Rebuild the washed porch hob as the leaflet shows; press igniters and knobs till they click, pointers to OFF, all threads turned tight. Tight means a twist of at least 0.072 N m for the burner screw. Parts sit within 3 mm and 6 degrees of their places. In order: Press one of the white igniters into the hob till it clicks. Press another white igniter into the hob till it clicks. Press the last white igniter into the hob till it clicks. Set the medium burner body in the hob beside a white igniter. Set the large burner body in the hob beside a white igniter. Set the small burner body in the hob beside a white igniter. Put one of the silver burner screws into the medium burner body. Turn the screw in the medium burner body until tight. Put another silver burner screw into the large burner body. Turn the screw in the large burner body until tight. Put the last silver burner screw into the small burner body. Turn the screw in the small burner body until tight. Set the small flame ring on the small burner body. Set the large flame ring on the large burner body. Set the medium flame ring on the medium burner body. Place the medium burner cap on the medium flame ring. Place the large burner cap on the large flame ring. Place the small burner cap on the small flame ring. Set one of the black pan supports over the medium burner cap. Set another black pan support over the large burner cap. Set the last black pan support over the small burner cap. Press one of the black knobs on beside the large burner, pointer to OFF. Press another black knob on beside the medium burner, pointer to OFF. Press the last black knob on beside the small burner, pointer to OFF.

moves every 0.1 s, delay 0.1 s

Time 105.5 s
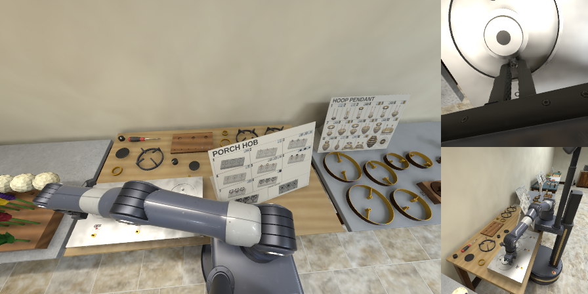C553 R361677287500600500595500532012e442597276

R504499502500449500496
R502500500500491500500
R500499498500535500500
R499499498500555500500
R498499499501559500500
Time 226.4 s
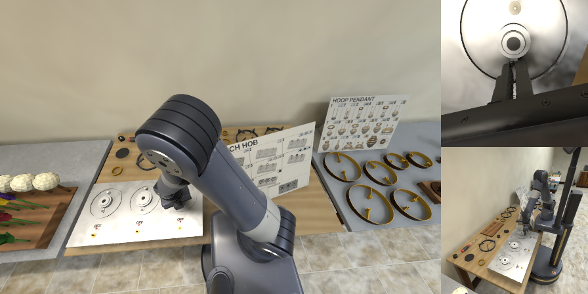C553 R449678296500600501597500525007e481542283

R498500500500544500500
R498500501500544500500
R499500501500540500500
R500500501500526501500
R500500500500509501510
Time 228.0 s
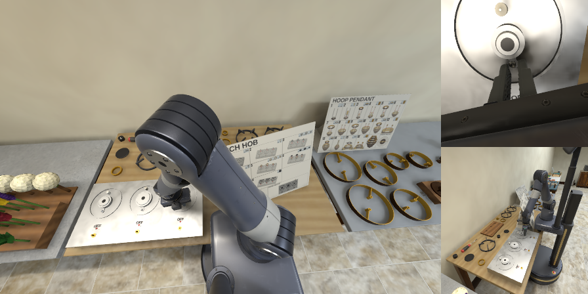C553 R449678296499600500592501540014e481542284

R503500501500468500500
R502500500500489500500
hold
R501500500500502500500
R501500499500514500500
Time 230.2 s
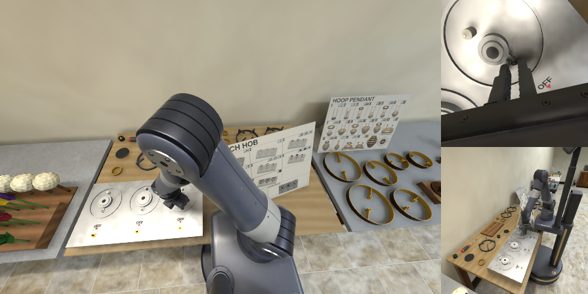C553 R448674296499600500586500449014e484540282

R504467516501497498540
R507473534500496497540
R510481551501494497540
R514488560501493497540
R517493561501492497540
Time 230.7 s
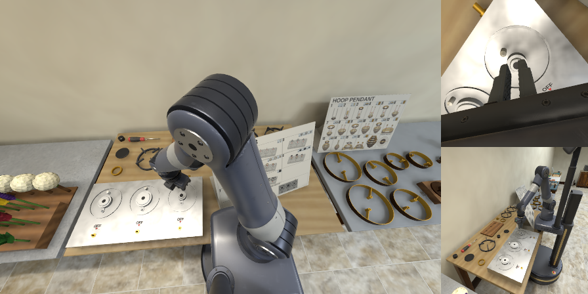C553 R452661316504600501590497457014e494536288

R520497562502492498540
R521499561503492498540
R524501561503491498532
R526502559502491499500
R529503558502491499500
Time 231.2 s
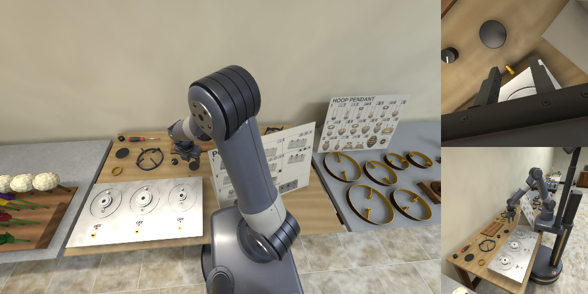C553 R463660350507600505596495472052e497541303

R530504556503491499500
R531505556504491500500
R532506555504492500500
R532507554503492500500
R533509555503492500500
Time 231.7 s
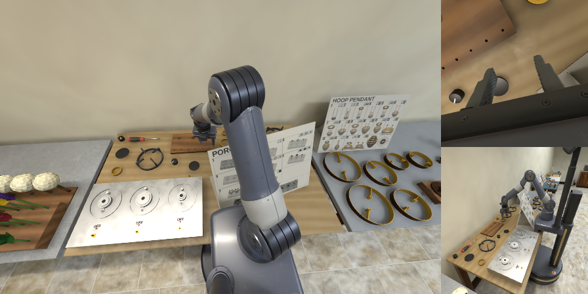C553 R480663380506599511599495488057e504548318

R532510554503492501500
R532512554504492501500
R531516554504492501500
R529521552504493502500
R524529544504494502500
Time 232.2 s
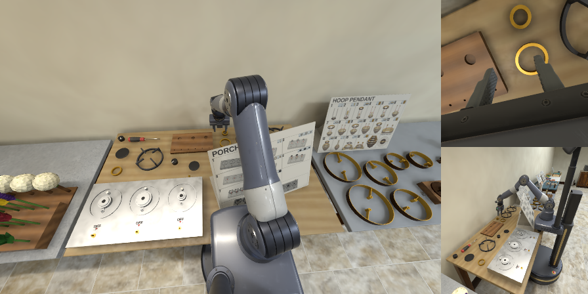C553 R496671410502599517600498502057e512563335

R519534534503495502500
R511532520503496502500
R504524508
R500512501
hold
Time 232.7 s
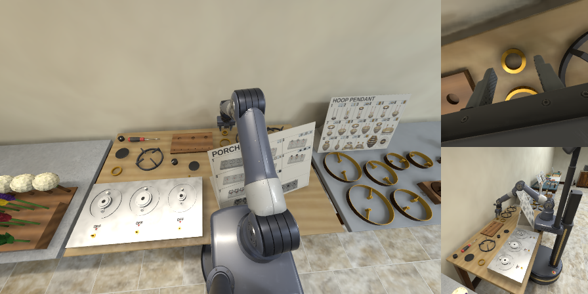C553 R502685420499598520600500508057e515575343

hold
hold
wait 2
R500498498
hold
hold
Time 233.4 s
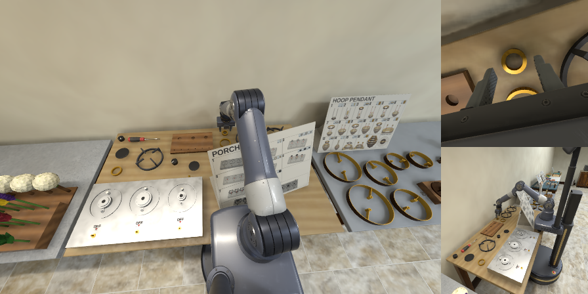C553 R502685420499598521600500508057e515575343

hold
R500508501500499501500
R499516503
R500519503
R500516502
R501509500
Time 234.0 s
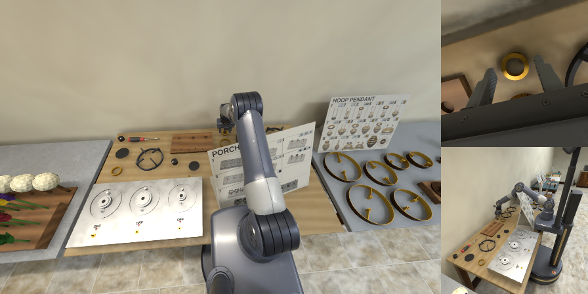C553 R501692421498598520600501509057e515581346

hold
hold
R500499499500500500460
R500499499500500500460
R500499499500500500460
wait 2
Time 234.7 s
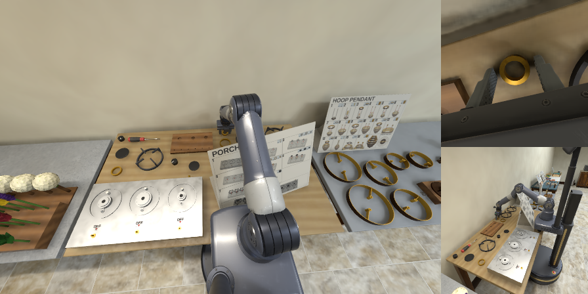C553 R501693421498598520600500509055e515581346

R501499500500500500460
R501499500500500500460
R501499499501500500490
R500499499501500500490
R500499499500500500490
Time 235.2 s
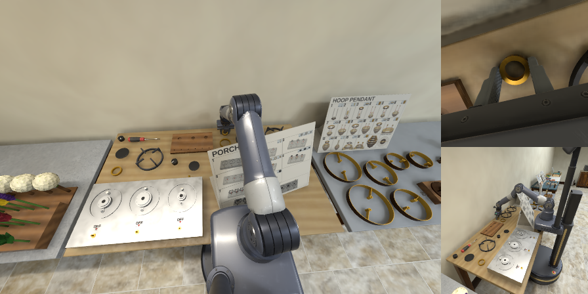C553 R501693421498598521600500509041e515581346

hold
hold
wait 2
R501489499
R500477498
R498463493500500499500
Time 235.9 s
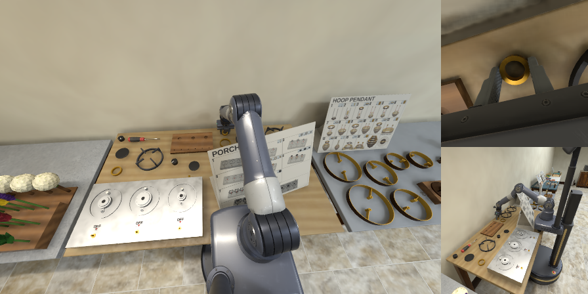C553 R501690421498598521600500509041e515578345

R494455486499499498500
R487452474499498498500
R481459463499498498500
R476469454499499498500
R473477449499499498500
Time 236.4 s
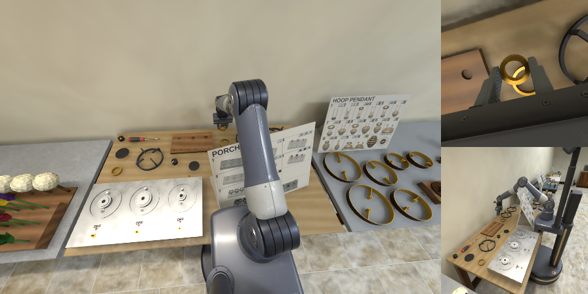C553 R494668408501598520599497511041e511557330

R472484448
R472488448499500499500
R471490447499500499500
R470490447
R470491445
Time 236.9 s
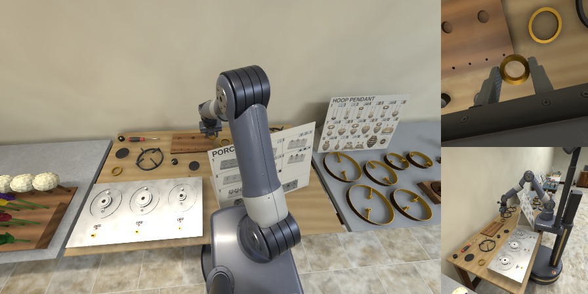C553 R479661380503598519599495511041e504544313

R471492446
R472494446
R473495446
R474496445500500501500
R475497443
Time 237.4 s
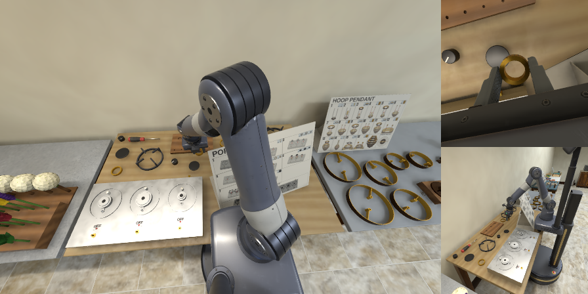C553 R463658351503598519599495511041e499537297

R478498442500501502500
R480499443
R482503443500501502500
R483508443500501502500
R486515451500501503500
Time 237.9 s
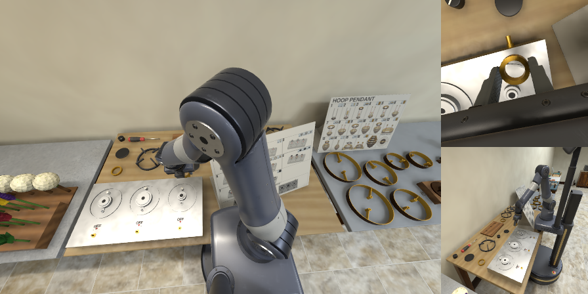C553 R452659320501598521599497510041e495534282

R490521461500501503500
R495523478
R499521491
R501512499
hold
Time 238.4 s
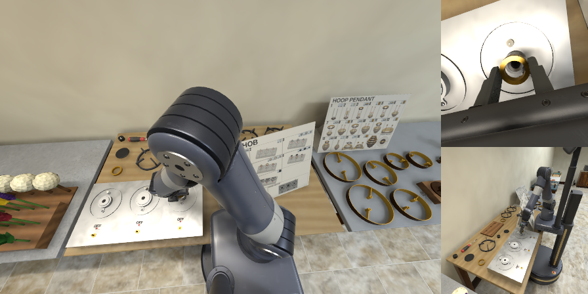C553 R448669306498598521600500509041e486538280

hold
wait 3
R501499501
hold
hold
hold
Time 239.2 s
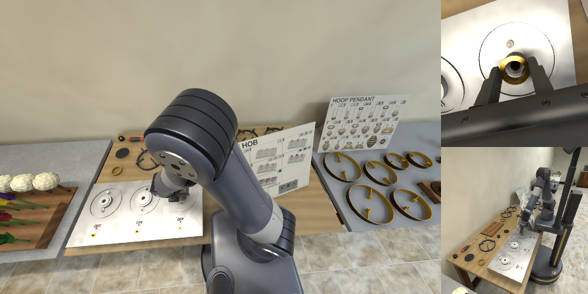C553 R448669306498598521600500509041e486538280

R500505500
R500509499
R501509499
R502506500
R501506500
R500506500
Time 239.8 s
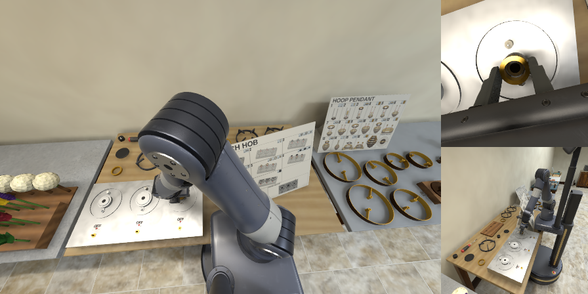C553 R448673306498598521600500509041e483540282

hold
R501500500
hold
hold
R501501500499500500510
R501501500499500500509
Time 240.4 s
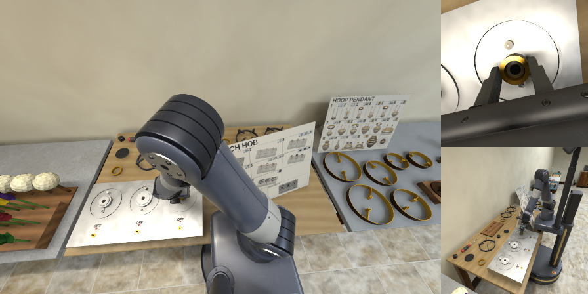C553 R448675306498598520600500509046e482541282

R501500500
hold
R501493500
R501484500
R502475506
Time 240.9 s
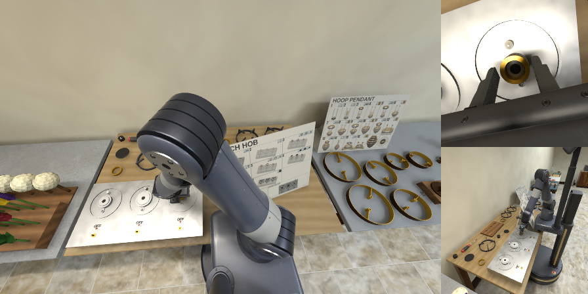C553 R448672306498598520600500509050e485539281

R505469516499499499500
R509472531497498498539
R514481546496497498500
R518490555496497498500
R522496559496498498500
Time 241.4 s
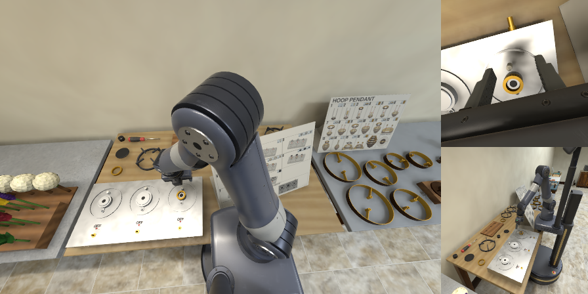C553 R453660325500599514599498513069e495535288

R527500557497498498500
R531502555497498498500
R534504553497499499500
R537506552497500500500
R538507550497500499500
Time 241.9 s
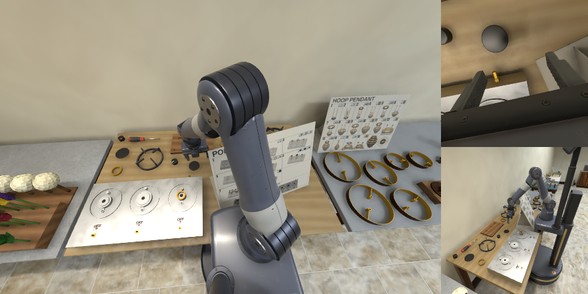C553 R469662355502600507599497515089e501540305

R539507549497500499500
R539508548498501500500
R539510548498502501500
R538514547498502501500
R537519548499502501500
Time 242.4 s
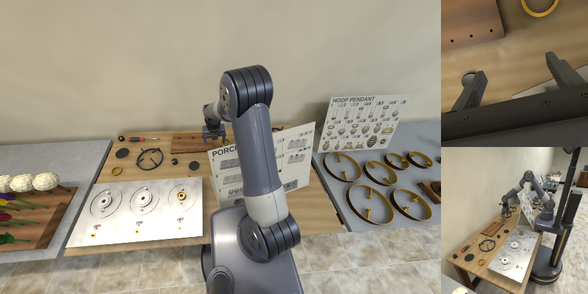C553 R490667382501600502599499513089e510550323

R533526542499503500500
R526534533499503501500
R517536522500503501500
R508530510
R502517502501501500500
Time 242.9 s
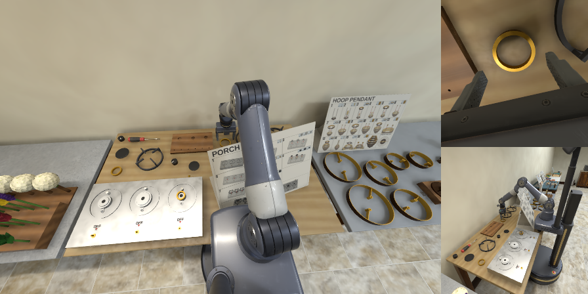C553 R502684398500600499600500508089e515567338

R500506500
R500501499
hold
hold
hold
hold
